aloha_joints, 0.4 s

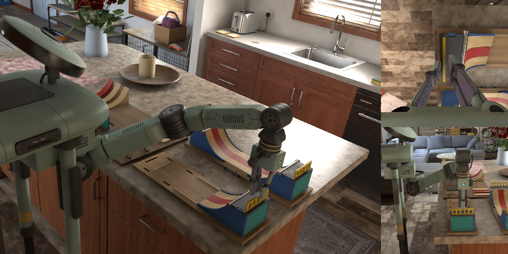R joints 38 116 83 51 73 111 93, 472 -557 154, -1 0 -100, 10 99 0, 17. Torso joints 610. Base. Camera -447 -928 837, 73 51 -46, 62 -78 10
[0.657, 2.022, 1.444, 0.883, 1.267, 1.945, 1.617, 0.14, 0.610, 0.000, 0.000, 0.000]

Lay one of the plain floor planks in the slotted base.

[0.479, 2.045, 1.369, 1.062, 1.213, 1.951, 1.583, 0.41, 0.610, 0.000, 0.000, 0.000]
